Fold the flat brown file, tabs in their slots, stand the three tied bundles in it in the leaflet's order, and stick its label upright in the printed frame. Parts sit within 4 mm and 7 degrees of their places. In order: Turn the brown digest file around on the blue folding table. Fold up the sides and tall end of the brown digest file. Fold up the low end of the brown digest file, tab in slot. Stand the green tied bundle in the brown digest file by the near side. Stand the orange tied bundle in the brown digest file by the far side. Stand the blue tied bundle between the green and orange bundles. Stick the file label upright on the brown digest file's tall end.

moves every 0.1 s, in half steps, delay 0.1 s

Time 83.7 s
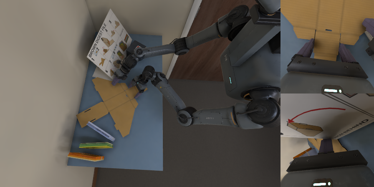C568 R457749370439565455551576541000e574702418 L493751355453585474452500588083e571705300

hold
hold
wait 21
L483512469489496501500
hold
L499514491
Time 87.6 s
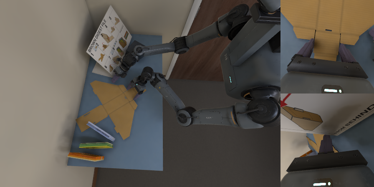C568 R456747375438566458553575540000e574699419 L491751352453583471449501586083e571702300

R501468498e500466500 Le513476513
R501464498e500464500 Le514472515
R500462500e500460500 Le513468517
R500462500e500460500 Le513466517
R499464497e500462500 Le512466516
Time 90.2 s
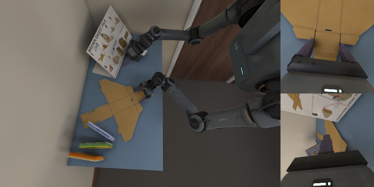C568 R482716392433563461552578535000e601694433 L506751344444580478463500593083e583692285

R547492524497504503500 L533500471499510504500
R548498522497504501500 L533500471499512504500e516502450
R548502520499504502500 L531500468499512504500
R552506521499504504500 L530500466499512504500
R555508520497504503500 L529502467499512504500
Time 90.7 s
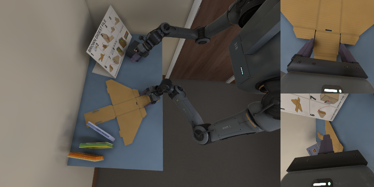C568 R494716398430561463551579532000e617697438 L514750336440578483473500596083e588692270

R557510518497504503500e570508504 L531500470498512506500
R558512516499504504500 L533500475498512506500
R558514516499504504500 L535500476499514504500
R556516516499504504500 L538500481499516504500
R553518513499504504500 L538500485498516506500
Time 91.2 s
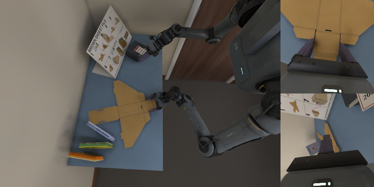C568 R510719403426557464550582529000e637698439 L523750328435576490485500599083e591689256

R549518510497504503500 L539500489500516506500
R544518508497504503500e559496485 L540500492500518506500e513490466
R537518503499504502500 L542500494500522506500
R532518500499504502500 L542500494499522508500
R522520497499504504500 L537500495499522508500
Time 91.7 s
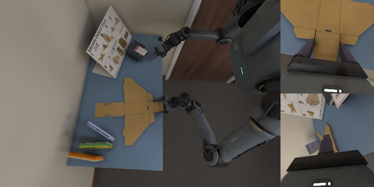C568 R523724404424555466549583526000e653696436 L535750326430572503504500600083e594685246

R516522495499504504500 L533500494500524506500
R513524492499504502500 L529500488502526507500
R511528491499504502500 L526500483502526507500
R511530493 L521500481502526507500
R511532493499502504500 L515498480503528505500
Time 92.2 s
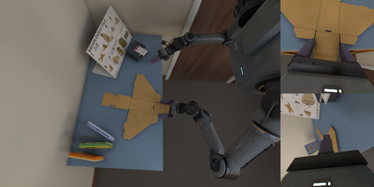C568 R527731403421553469548585523000e659696431 L544750323429567520528500596083e597677234

R508532494 L509498480503526505500
R507530492499502502500 L504498480503522505500
R506528494499504502500 L499500485503518503500
R506526496 L497500489501512503500
R506520496
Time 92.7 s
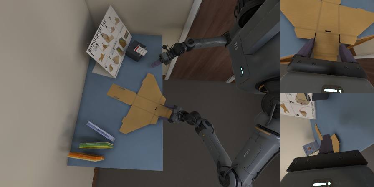C568 R529739401419551470546586521000e661696427 L545750318432564537548500588083e598668225

R503514499
R502508501
hold
hold
hold
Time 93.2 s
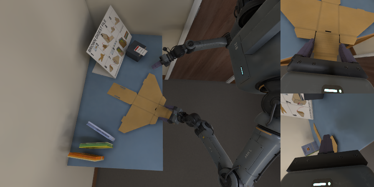C568 R530741401419551470546586521000e662696427 L545750318432563537548500587083e598668225

hold
L500500500
hold
R499500502
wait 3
L500500500500500500510
L500500500500500500507
hold
hold
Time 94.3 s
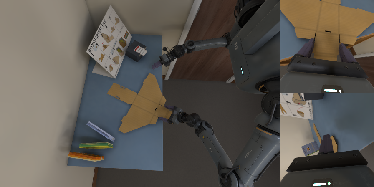C568 R530741401419551470546586521000e662696427 L545750318432564537548500588083e598668225

hold
hold
L503500499
L505500497501498498500
L505500497499498497500
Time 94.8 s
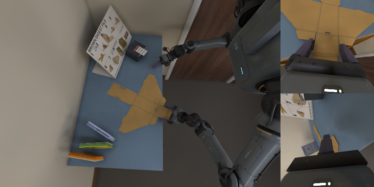C568 R530741401419551470546586521000e662696427 L546750317432564537548500588090e598668225

L505500497499498497500
L503502497
L501502498500498500500
hold
hold
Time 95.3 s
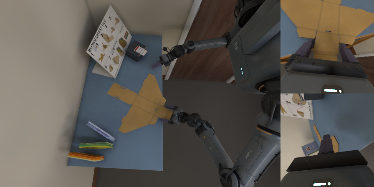C568 R530741401419551470546586521000e662696427 L546750317433565536547500588090e598668225

L500500500500500500488
hold
hold
hold
hold
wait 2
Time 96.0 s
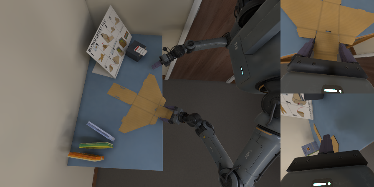C568 R530741401419551470546586521000e662696427 L546750317433565536547500588083e598668225

L500500500500500500494
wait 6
R496514499e495504490
R493530496
R490536491499498502500
R490536491
R492526493500498500500
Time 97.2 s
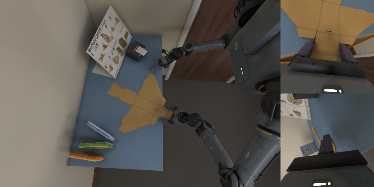C568 R528749399419550469545587521000e658697425 L546750317433565536547500588083e598668225

R494514492
R493504489
R494500487
R495500488
R497500491
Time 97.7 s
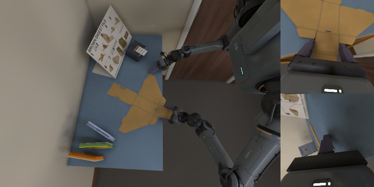C568 R526750396419550469545587522000e656698424 L546750317433565536547500588083e598668225

R497492495
R499482497
R501474498
R499468497
R497458495e506498496
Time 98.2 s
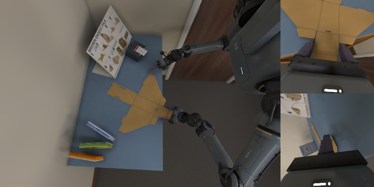C568 R526745395419550469545586522000e657698424 L546750317433565536547500589083e598668225

R494448492
R492442487
R491440482
R488438477
R488440473
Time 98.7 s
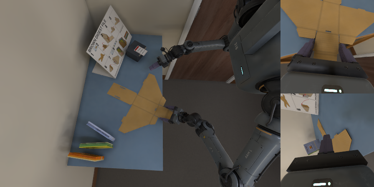C568 R524729391419550469545586522000e656698423 L546750317433565536547500588083e598668225

R486448472e485508481
R487460475
R492472480
R495486490
R504520508502496501500
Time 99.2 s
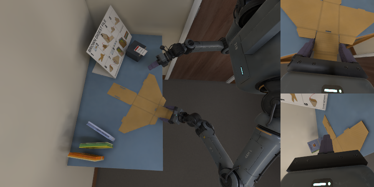C568 R521719386419550469545586522000e653700419 L546750317433565536547500588083e598668225

R514552523506492502500
R519566531508492502500
R520568530507492504500
R518566529507490504500e512492521
R518566529508490502500
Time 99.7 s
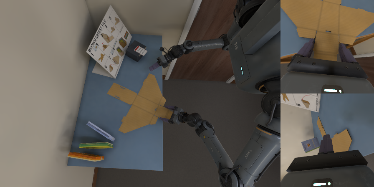C568 R525736393421550465541586531000e656698427 L546750317433565536547500588083e598668225

R519568531508492502500
R518564529508492502500
R511540518504494501500
hold
hold
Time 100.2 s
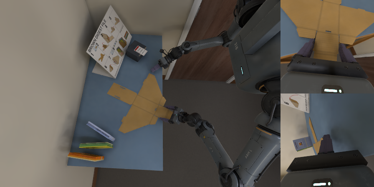C568 R529749398422550463537585537000e657696431 L546750317433565536547500588083e598668225

R500500500
R500500500500502500500
R497502501496506499500
R496506501490512497500
R494508500487516494500
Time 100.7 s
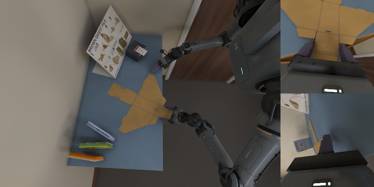C568 R528749399421550465540586532000e657697429 L546750317433565536547500588083e598668225

R494506498487516494500
R495504496490510497500
R496504494494506498500
R492502491
R492500485
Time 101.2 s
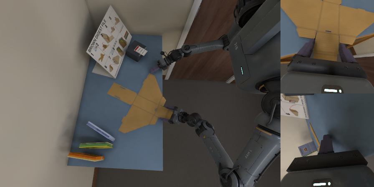C568 R527751397419550468545587522000e656698424 L546750317433565536547500589083e598668225

R494500486
R495500488
R499492491
R500482494
R500474494e506500496 L501498504
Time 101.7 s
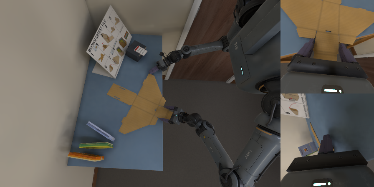C568 R525749395419550469545587522000e656698423 L546750316432565535546500589083e598668225

R500468494e506500496
R499458491e504498499
R497448489e503498499
R493440483
R490438478
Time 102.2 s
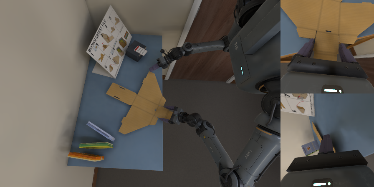C568 R524736393419550469545586522000e657698422 L546750316432565534545499589083e598668225

R488438473
R486440470
R487446469
R486456470
R490470478
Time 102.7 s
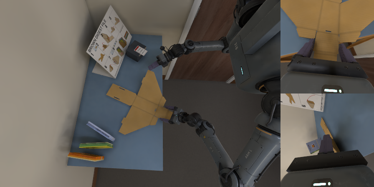C568 R521722387419550469545586522000e653699420 L546750316432565534545499589083e598668225

R496486486
R505520504502496501500e505498504
R515552519506492502500e513494517
R521568528508490502500e516492528
R523570526508488502500e514492530
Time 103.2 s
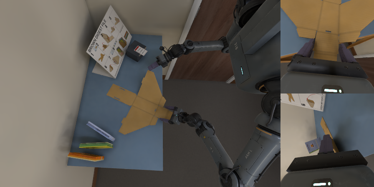C568 R523729390420550468543586527000e655699423 L546750316432565534545500589083e598668225

R522568524506488502500
R521570526506490502500
R522570528507490504500
R520566530507490504500
R512540521504494501500
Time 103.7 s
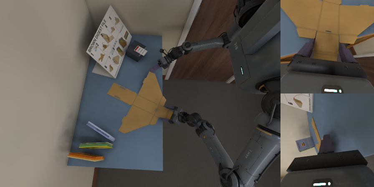C568 R529748398422550463537585537000e657697430 L547750317433565536547500589083e598668225

hold
hold
hold
R490500486500494500500
R481498473500490500500
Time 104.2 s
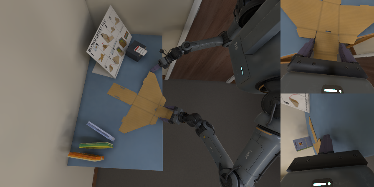C568 R528749397423550461536585538000e655697431 L547750317433565536547500588083e598668225

R480490470500486500500
R486478472500484500500e471504512
R486448479500482500500e470502520
R486422477500480500500e467498529
R479414466500480500500e455498528
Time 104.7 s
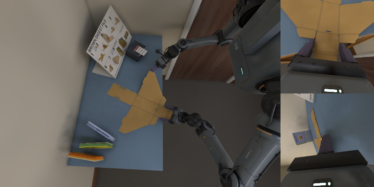C568 R523738390429550450530585543000e647698436 L547750317432565536546499589083e598668225

R475420454500480500500e442502517
R470428442500482500500
R466436435500484500500
R464446430500484500500
R463456425498484499500
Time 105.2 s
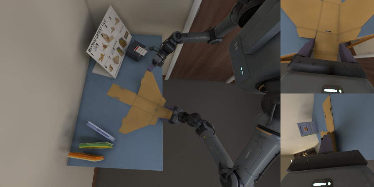C568 R515719374439550439522585548000e629698437 L546750317432565535545499589083e598668225

R460466422499486497500e421502464
R459474420501488498500e422500456
R458482415501488498500e424496455
R458490415499488497500e427490453
R458500415499488496500e430486450
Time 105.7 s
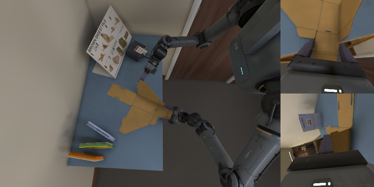C568 R503712351448551432518585550000e607697426 L546750317432564535546499589083e598668225

R459512418499490496500e434482450
R461524420497490495500e441480449
R463534425498490493500e443478450
R468540435500492494500
R476538450501494496500
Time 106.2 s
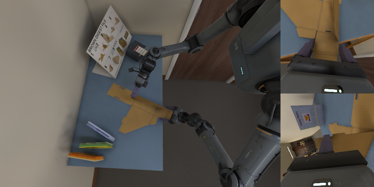C568 R493720330458553426518585550000e590692412 L546750317432565536546499589083e598668225

R492514485
R512484523
R528466557
R536458577
R541464587e538514552
